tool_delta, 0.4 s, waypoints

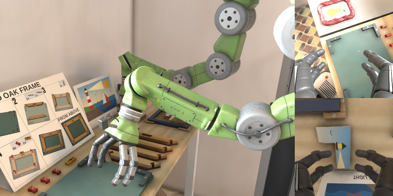R -84 532 1266, 0 100 0, -42 0 -91, 48, tips 18 -32 130, 18 32 130, -18 32 130, -18 -32 131. L -95 438 627, -34 88 -33, -69 0 72, 91, tips 18 54 147, 18 -53 147, -18 -54 147, -18 54 147. Base. Camera 570, 1 34 94, 100 -2 0

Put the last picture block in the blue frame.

R500497527500499500501t500500500i500500500m500500500r500501500 L500500500500500500501t500499500i500500500m500500500r500500500 B500500500
